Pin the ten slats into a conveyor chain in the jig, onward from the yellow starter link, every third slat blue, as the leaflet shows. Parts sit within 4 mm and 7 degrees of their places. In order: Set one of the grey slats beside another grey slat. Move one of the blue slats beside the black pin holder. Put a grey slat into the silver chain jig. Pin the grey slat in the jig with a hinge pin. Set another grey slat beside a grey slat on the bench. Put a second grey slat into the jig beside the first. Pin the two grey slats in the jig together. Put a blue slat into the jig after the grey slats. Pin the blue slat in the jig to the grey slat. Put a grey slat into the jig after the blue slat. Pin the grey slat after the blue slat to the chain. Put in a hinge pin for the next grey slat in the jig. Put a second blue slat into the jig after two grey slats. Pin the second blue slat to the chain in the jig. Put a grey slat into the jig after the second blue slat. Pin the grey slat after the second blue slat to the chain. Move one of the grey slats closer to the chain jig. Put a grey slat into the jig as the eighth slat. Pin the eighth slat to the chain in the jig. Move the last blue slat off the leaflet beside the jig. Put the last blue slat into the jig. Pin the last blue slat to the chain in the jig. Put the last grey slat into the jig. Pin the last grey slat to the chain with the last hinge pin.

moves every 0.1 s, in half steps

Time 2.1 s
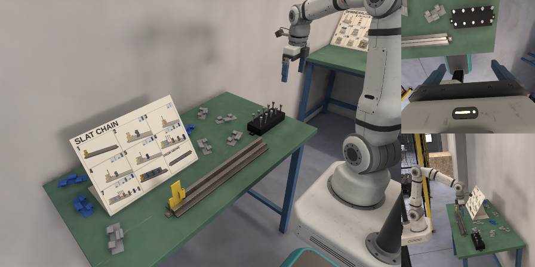C536 R589617509500600500573500569110e612529425

hold
R500494500
R500480500e500482500
R500464500e500464500
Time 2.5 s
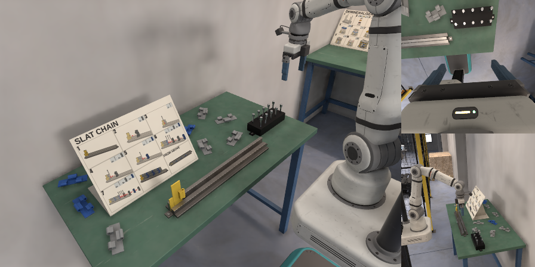C536 R589613509500600500573500569110e612527424

R500452500e501454498
R500450500e501456498
R500452500e501458498
R500458500e500458500
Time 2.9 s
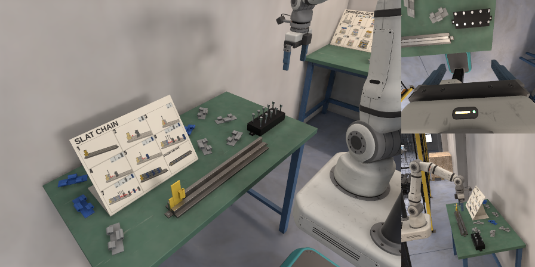C536 R589603509500600500573500569110e612518424

R500468500e499458502
Re499472504
hold
hold
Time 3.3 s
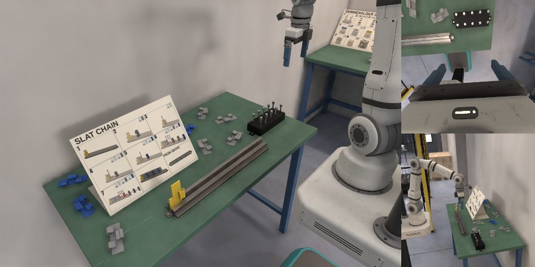C536 R589601509500600499573500569110e612512425

hold
hold
R500498500
B500500504
B500500510
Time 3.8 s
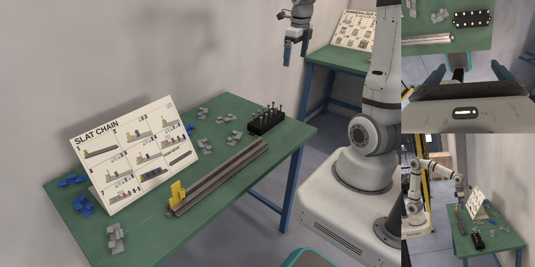C536 R589600509500600500573500569110e612512425

B500500520
B500500531
R498500499 B500500542
B500501552
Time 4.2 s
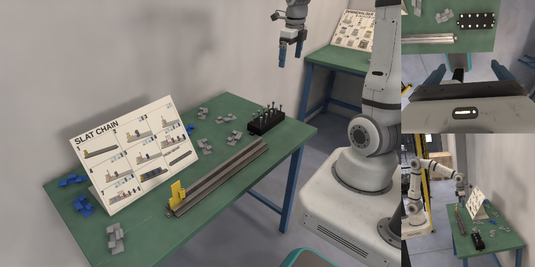C536 R582600507500600500568500573110e611512424

R498500499 B500501563
R499500498 B500501572
B501502581
B501503590
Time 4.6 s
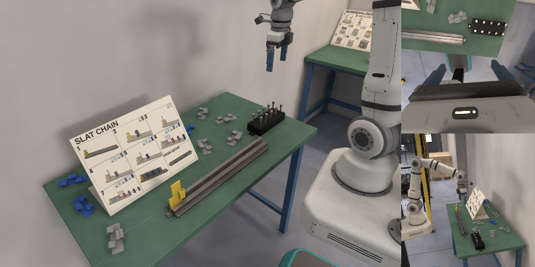C536 R567600499500600500557500582110e607512421

B501503598
R498500499 B500503605
B502505611
R496500499500498500500 B502506612
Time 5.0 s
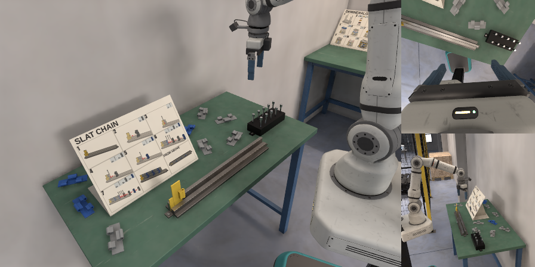C536 R544600483500600500538500593110e601512417

B498502612
R511498505 B497503615
B500510607
B500510608
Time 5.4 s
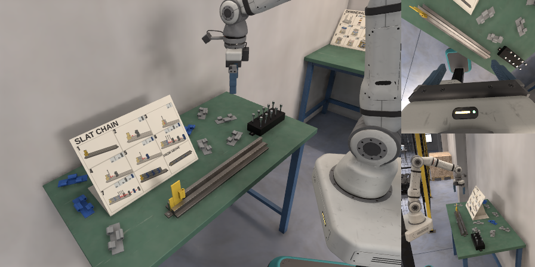C536 R523600459500600500512500599110e596512410

B498506610
B501510610
B505516596
B502511588
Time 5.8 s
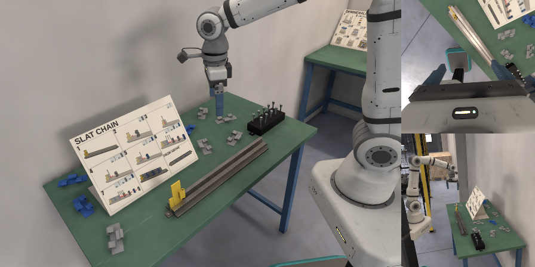C536 R511600432500600500488500599110e593512401

B500508590
B501514582
B501516578
B497512578
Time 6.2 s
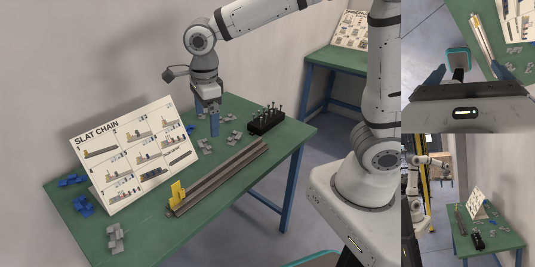C536 R503601404501600501464500593110e591512395

B499515577
R502498507 B500519562
B498517554
R500500506500502500500 B496516550
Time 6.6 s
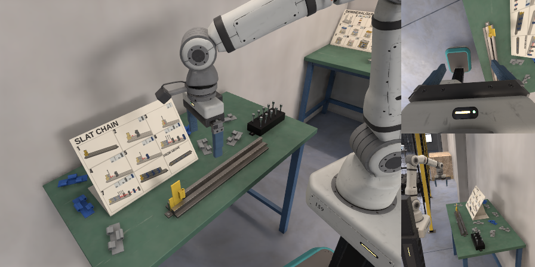C536 R503600386501600500450500587110e590512389

B497518542
B497520533
B496519527
B496520520
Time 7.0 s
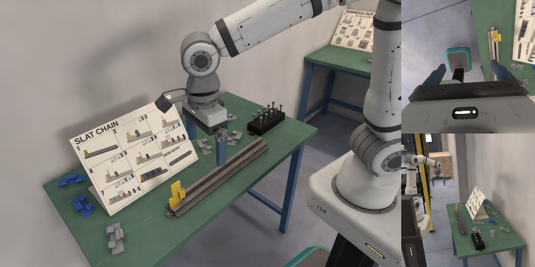C536 R503600379500600500445500584110e590512387

B498521512
R499500496 B506521511
B517521509
B527520504
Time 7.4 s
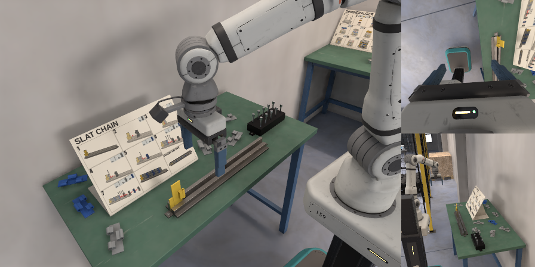C536 R501600370500600500441500580110e588512382

B534518502
B537518503
B536517505
B532517503
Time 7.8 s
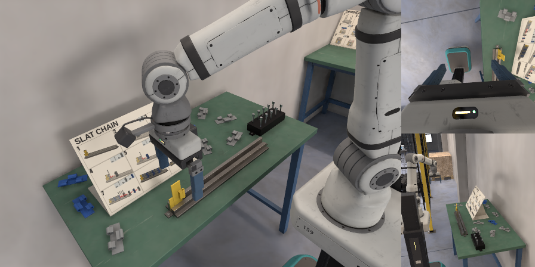C536 R488600352500600500436500577110e575512371

B525517499
R501500502 B514518494
hold
hold
